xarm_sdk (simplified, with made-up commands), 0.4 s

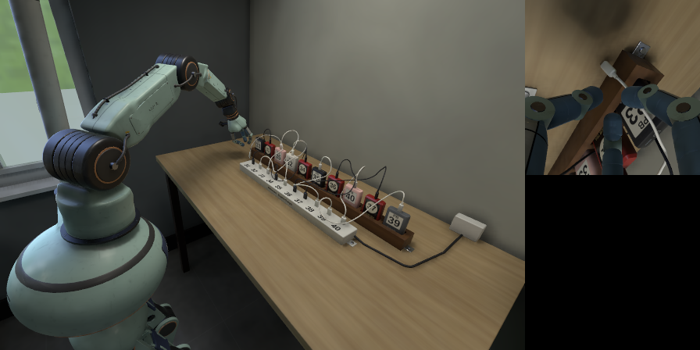R 641 390 97, 44 0 -90, 90 -1 44, 20, tips 0 -18 147, 15 9 147, -15 9 147. Base. Camera -3 -620 556, 53 70 -48, 81 -59 3
arm.set_servo_cartesian([640.6, 389.5, 97.4, 154.0, -0.2, 89.4])
arm.set_gripper_position(119)
arm.move_thumb(0.0, -18.3, 146.9)
arm.move_index(15.4, 8.8, 146.6)
arm.move_middle(-15.3, 9.1, 146.9)
base.move(0.0, 0.0, 0.0)

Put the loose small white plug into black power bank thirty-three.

arm.set_servo_cartesian([646.9, 398.3, 75.3, 147.9, 3.8, 78.5])
arm.move_index(15.7, 9.5, 146.6)
arm.move_middle(-15.6, 9.3, 147.0)
base.move(-0.1, 0.0, 0.0)
